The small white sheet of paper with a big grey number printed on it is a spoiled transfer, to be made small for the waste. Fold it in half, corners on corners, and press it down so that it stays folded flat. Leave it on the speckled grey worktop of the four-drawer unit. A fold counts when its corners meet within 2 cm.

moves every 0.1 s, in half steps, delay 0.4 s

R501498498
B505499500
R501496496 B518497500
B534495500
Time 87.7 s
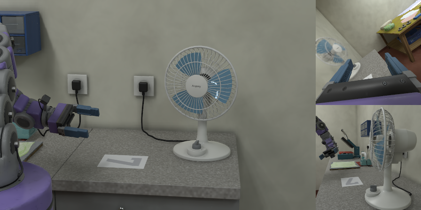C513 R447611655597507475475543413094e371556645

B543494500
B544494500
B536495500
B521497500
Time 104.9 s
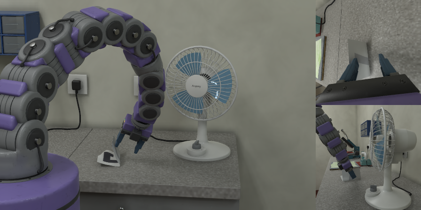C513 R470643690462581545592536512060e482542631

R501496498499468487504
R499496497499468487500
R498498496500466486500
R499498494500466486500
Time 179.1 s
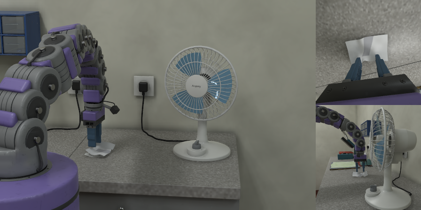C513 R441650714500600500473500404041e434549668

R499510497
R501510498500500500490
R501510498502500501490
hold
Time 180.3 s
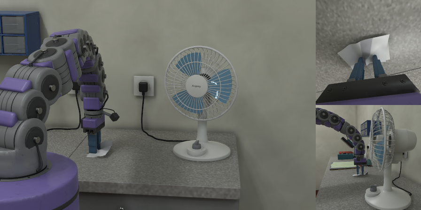C513 R441655714501600501473501404027e434554669

hold
R501498498500500500500
hold
hold
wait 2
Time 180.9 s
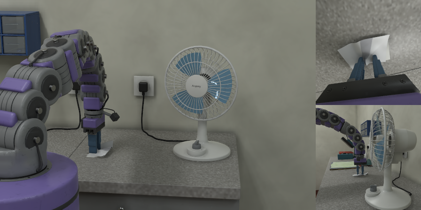C513 R441655714500600501473501404027e435554669

R499506494
R497510493499500502500
R497512493
hold
hold
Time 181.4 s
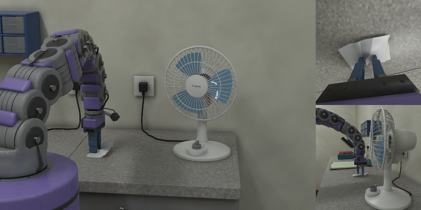C513 R441655715500600501473501404026e435554669

hold
R499512494499500502510
hold
hold
hold
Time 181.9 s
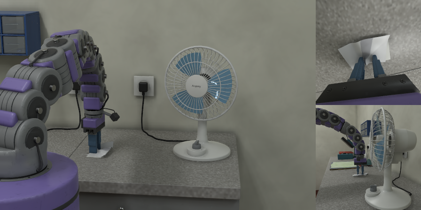C513 R441655714500600501473501404026e435554669

R497512493499500502510
hold
R499510494
hold
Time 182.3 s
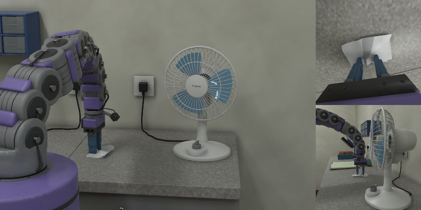C513 R441655715500600500473500404035e435555669

R501508496
R501498496
R501484496500500500516
R501460496500496500500
R502440497502492501532
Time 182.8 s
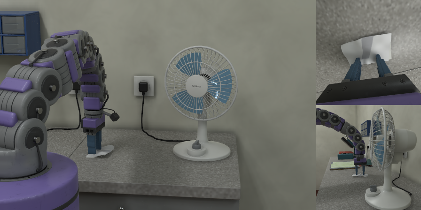C513 R441655714500600500473500404044e435555669

R506426499502486501500
R506422499500482500528
R505424496498482499500
R505430496500484500500
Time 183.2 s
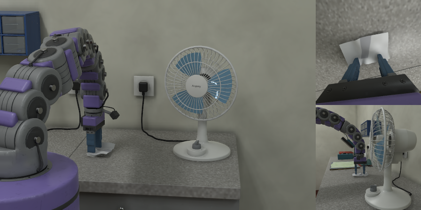C513 R441652714500600500474500403057e434551668

R504456498499490502500
R502484497
hold
hold
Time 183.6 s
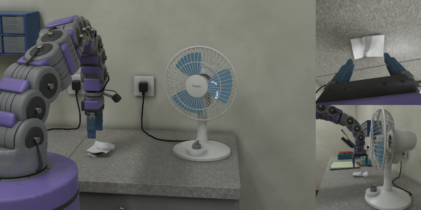C513 R442637714500600500485500401093e433540665

R503498502500484500500
R505500506501470498500
R506502509503466499500
R503498509502466501500
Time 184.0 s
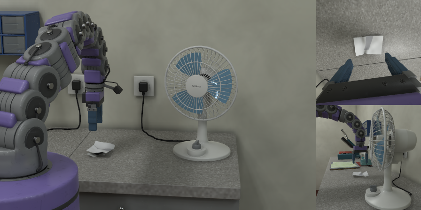C513 R442631714499600500490500401094e434537664

R503498509500466500500
R505502506500466500500
R504502508502466501500
R506500509502466501500
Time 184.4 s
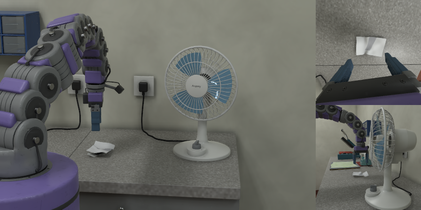C513 R443632715500600500507500400094e435539665

R504502508500466500500
R504500508500466500500
R506498509502466501500
R507502507502466501500
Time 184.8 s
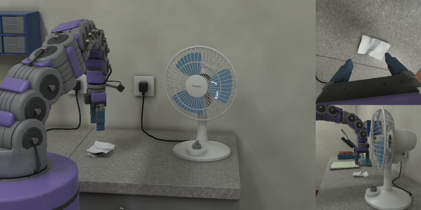C513 R444632718500600500533500405094e438543666

R504502508502466501500
R503500509502466501500
R505500506501466498500
R504500508501468498500
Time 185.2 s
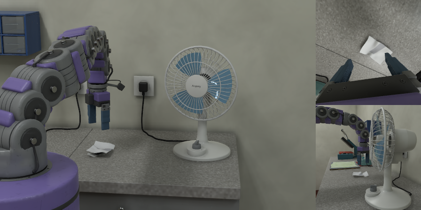C513 R445633720500600499556500417094e440547666

R502500504500480500500
hold
R502496497
hold
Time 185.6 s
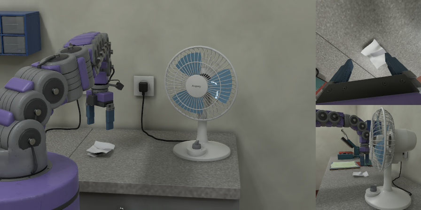C513 R446634723500600500576500435094e443553667

R499494497503500499500
R492484490508502496500e490482479
R483474479516502491500e477456460
R482472473518502488500e461448451
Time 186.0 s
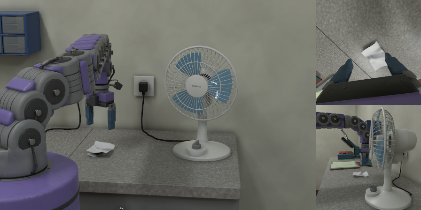C513 R446634724500600500581500442094e444555668

R486474474516504487500e454456457
R486480478514504490500
R486482478511502491500
R486484478511502491500e436470473
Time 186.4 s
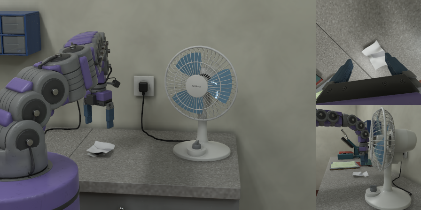C513 R444632722503600505581500441094e441550663

R486484478514502490500e413464479
R485480475512504489500e404464478
R485476473513504487500e400470480
R487478477512502489500e418480478
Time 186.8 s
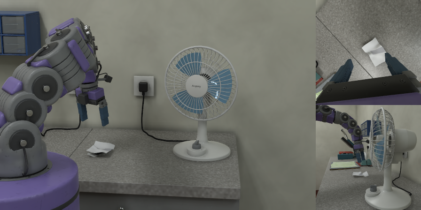C513 R442628717513598516579500439094e431541653

R493486485507502493500e456490489
Re488500497
hold
hold
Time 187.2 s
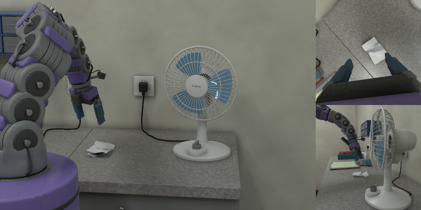C513 R440625713520594526577501437094e411534648

R499496494
hold
hold
hold
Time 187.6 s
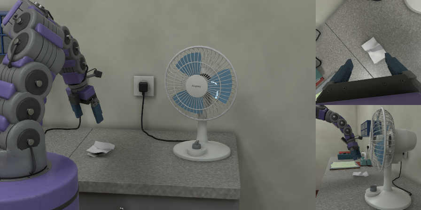C513 R439623711523593529577501436094e405533646

hold
hold
hold
hold
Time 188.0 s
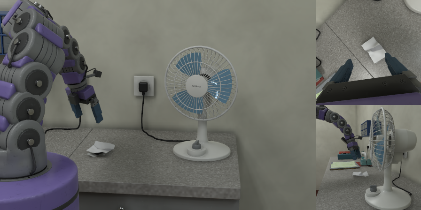C513 R439623711523593529577500436094e405533646

hold
hold
hold
hold
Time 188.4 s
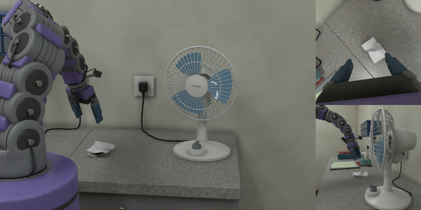C513 R439623711523593529577500436094e405533646

hold
hold
hold
hold
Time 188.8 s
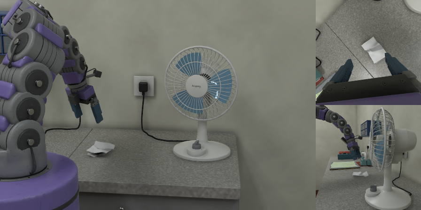C513 R439623711523593529577500436094e405533646

done
